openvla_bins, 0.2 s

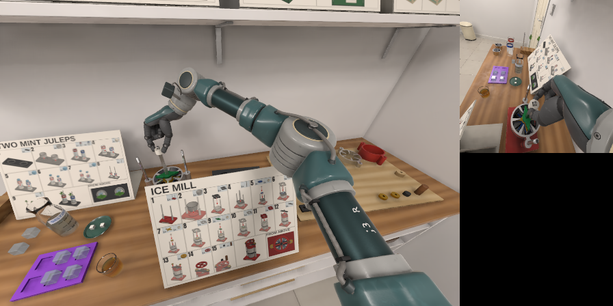R -225 -15 483, -11 95 28, -98 -15 14, 10, tips 15 30 124, 15 63 125, 7 45 62, -10 43 56, -22 42 50. Base. Head 3 37. Camera 570, 0 -79 -61

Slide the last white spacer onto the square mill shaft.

128 142 139 128 131 130 0 128 128 128 128 128 128 128 128 128 128 128 128 128 128 128 128 128 128 128 128
